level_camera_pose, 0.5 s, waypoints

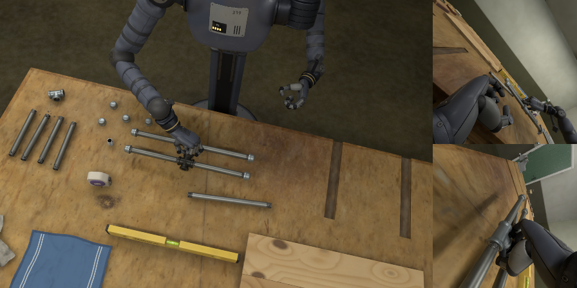R -37 1261 585, -2 88 -48, 99 -5 -13, 6, tips 21 31 107, 18 61 108, 7 45 63, -10 43 56, -22 42 51. L 304 1184 796, -96 0 -29, -29 -1 96, 11, tips 17 -29 106, 18 -65 107, 6 -44 74, -10 -40 66, -21 -39 60. Camera 1324, 5 89 45, 100 -5 0
R491815396498588452599495487006t500500500i500500500m500500500r500500500l500500500 L576796449404500471471499596011t500500500i500500500m500500500r500500500l500500500

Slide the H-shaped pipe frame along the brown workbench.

R485827393498588452599496487000t499520486i505479485l501499501 L576796449404500471471500596011t500501501m500500501r500501500l499500500
